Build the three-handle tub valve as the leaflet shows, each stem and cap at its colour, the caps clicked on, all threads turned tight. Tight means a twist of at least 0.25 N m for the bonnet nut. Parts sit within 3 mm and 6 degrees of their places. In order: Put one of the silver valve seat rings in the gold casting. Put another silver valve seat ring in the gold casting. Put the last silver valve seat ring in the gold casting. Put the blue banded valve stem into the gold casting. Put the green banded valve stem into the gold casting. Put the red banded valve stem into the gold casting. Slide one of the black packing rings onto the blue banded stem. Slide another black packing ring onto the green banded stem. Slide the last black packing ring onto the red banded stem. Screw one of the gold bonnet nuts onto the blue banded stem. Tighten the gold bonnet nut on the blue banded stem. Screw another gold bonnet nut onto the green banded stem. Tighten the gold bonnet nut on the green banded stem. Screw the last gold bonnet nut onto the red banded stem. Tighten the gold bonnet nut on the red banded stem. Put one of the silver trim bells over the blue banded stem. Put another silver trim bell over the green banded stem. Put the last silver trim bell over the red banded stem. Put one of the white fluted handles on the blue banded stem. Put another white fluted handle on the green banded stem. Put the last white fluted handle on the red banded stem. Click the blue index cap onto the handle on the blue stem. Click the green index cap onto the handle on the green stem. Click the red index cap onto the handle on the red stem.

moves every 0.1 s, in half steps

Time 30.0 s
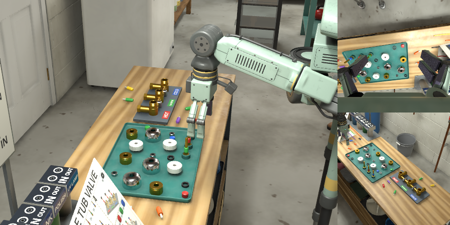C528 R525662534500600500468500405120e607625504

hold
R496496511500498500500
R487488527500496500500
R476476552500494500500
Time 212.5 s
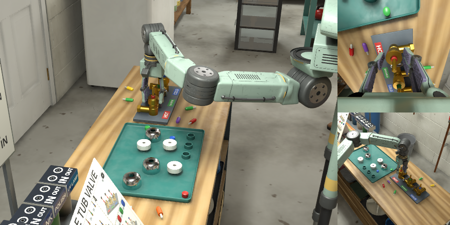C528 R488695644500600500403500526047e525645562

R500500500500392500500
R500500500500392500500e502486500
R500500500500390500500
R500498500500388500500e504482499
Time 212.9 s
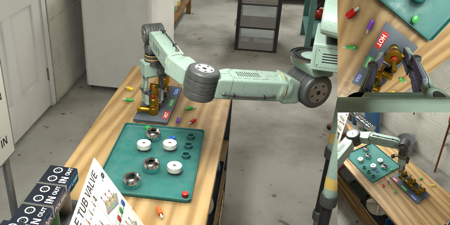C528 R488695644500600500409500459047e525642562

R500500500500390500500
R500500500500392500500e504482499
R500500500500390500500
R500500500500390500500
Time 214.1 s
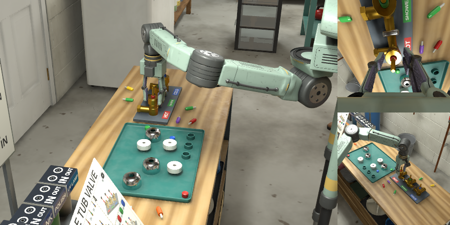C528 R488695644500600500597500475047e528631563

R500500500500430500500
R500500500500462500500
R500500500
hold
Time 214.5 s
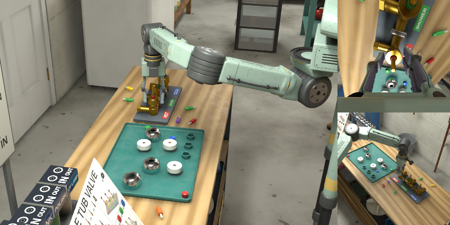C528 R488695644500600500600500507047e528629563

R500500500500500500460
R500500500500500500460
R500500500500500500460
R500500500500500500460
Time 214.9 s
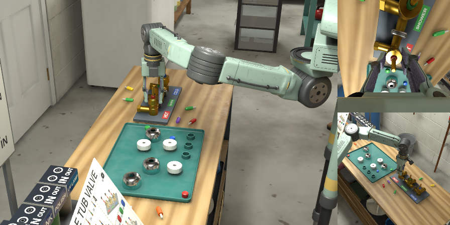C528 R488695644500600500600500508038e528629563

hold
hold
hold
hold
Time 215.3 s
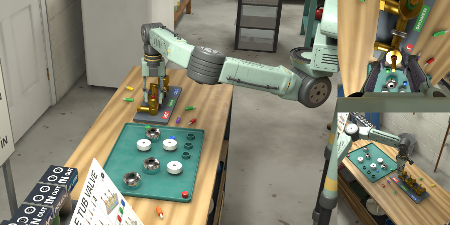C528 R488695644500600500600500508037e528629563

hold
hold
R502500500500544500500e499506496
R502500500500588500500
R502500500500608500500e495520497
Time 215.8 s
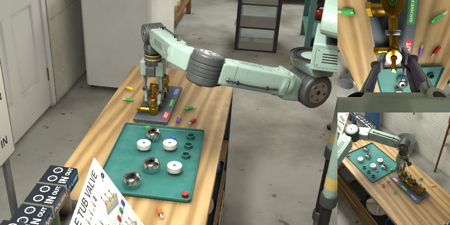C528 R488695644500600500598500478037e528631563

R502500500500610500500
R502500500500610500500e495520497
R502500500500610500500
R502500500500612500500e496516499
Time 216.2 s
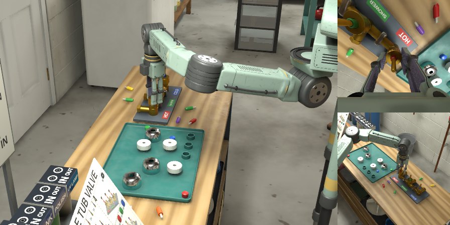C528 R488695644500600500545500411037e526635562

R502500500500612500500
R502500500500612498500e496516501
R502500500500610498500
R502500500500610500500e498514498
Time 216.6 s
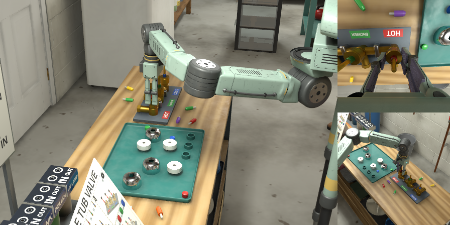C528 R488695644500600500477500403037e526639562

R502500498500610500500
R502500498500610500500e498514498
R502500498500610500500
R502500498500610500500e498510500
